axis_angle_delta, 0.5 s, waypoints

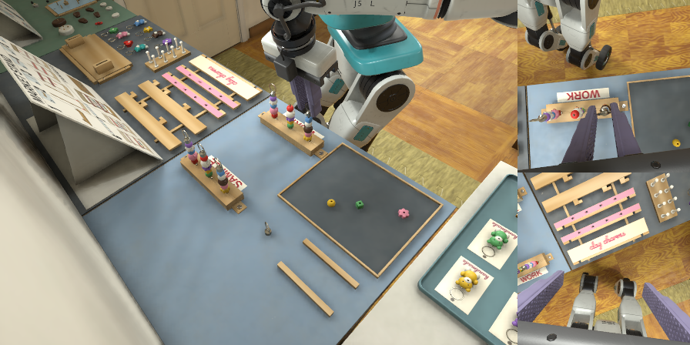R 367 69 262, 0 0 -100, 0 -100 0, 128. L 260 386 116, -21 -16 -96, -56 83 -2, 23. Base. Camera 423 913 565, -5 -64 -77, -98 18 -8

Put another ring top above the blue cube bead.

left position: 0.0 0.1 -0.3; gripper: 1.5
base: 0.0 0.0 0.0
